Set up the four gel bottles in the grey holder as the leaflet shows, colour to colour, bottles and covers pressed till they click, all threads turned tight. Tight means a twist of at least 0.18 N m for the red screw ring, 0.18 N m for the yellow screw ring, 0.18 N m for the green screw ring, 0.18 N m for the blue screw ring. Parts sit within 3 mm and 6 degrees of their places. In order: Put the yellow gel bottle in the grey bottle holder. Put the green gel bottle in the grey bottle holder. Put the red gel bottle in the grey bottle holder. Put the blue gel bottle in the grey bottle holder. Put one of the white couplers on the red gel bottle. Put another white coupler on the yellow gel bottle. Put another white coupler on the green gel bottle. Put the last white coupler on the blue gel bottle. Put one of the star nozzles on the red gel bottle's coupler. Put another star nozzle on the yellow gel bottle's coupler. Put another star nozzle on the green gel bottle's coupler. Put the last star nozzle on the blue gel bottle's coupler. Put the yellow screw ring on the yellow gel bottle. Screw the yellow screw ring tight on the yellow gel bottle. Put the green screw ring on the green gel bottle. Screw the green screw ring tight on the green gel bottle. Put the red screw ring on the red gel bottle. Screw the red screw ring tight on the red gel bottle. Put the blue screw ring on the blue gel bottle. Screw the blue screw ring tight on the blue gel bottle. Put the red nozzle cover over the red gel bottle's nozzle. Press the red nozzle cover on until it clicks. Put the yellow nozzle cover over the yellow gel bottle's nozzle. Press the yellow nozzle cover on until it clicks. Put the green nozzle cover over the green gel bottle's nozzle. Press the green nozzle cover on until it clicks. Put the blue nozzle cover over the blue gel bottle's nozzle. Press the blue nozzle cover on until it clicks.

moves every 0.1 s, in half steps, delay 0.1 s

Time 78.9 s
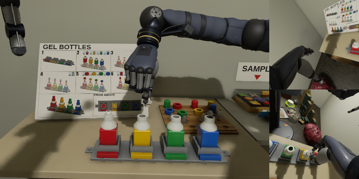C519 R509551382500600500468500405004t515532624i516558625m507544571r490541563l479540557e590512413 L456511327500600500574500433096t515512623i521394624m504394625r487393622l472396602e459498239

R492518495
hold
R500502500
hold
hold
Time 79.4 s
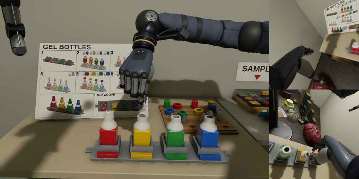C519 R508553381500600500468500405004t515532624i516558625m507544571r490541563l479540557e590513412 L456511327500600500574500433096t515512623i521394624m504394625r487393622l472396602e459498239

hold
hold
R502510499
R502518499
R503522501
R501522502
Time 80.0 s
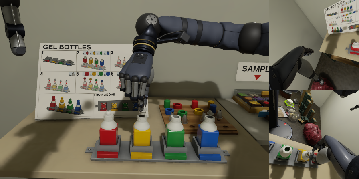C519 R508556381500600500468500405004t515532624i516558625m507544571r490541563l479540557e590514412 L456511327500600500574500433096t515512623i521394624m504394625r487393622l472396602e459498239

R500518500
R500514500
R500508500
hold
hold
